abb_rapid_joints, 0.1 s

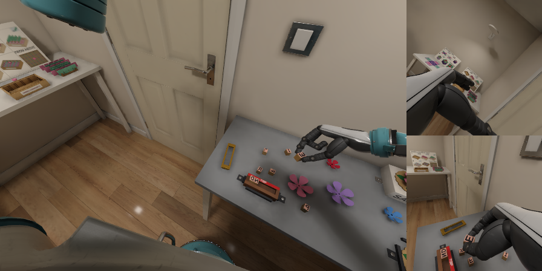R joints 55 67 -51 113 102 -53 14, 440 -194 200, -28 50 -82, 87 50 0, 4, tips 15 32 124, 16 58 125, 7 45 63. L joints -4 147 32 134 -115 106 28, 450 367 542, 93 35 -10, 35 -94 0, 96, tips 15 12 123, 21 -106 124, 4 -106 125. Torso joints 311. Base. Camera 141 20 562, 62 17 -77, 26 -96 0
T_ROB_R: MoveAbsJ [55.1,67.1,-50.8,112.7,102.1,-52.5,13.8], vmax, fine, tool0;
T_ROB_R: g_MoveTo 4.2;
T_ROB_R: Set_thumb [15.4,32.3,123.9];
T_ROB_R: Set_index [16.4,58.3,125.3];
T_ROB_R: Set_middle [6.8,44.6,62.6];
T_ROB_L: MoveAbsJ [-3.6,146.7,31.9,134.2,-115.0,105.5,28.1], vmax, fine, tool0;
T_ROB_L: g_MoveTo 96.0;
T_ROB_L: Set_thumb [15.1,11.9,123.1];
T_ROB_L: Set_index [21.2,-105.6,124.3];
T_ROB_L: Set_middle [4.1,-106.2,125.3];
Set_torso [311.0];
Set_base [0.0,0.0,0.0];

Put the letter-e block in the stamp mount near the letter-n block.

T_ROB_R: MoveAbsJ [54.3,60.1,-52.0,107.3,107.5,-60.5,-2.3], vmax, fine, tool0;
T_ROB_R: g_MoveTo 0.0;
T_ROB_R: Set_thumb [16.3,41.6,121.3];
T_ROB_R: Set_index [17.8,48.5,122.1];
T_ROB_R: Set_middle [6.8,44.6,62.5];
Set_base [-0.3,-0.1,0.0];
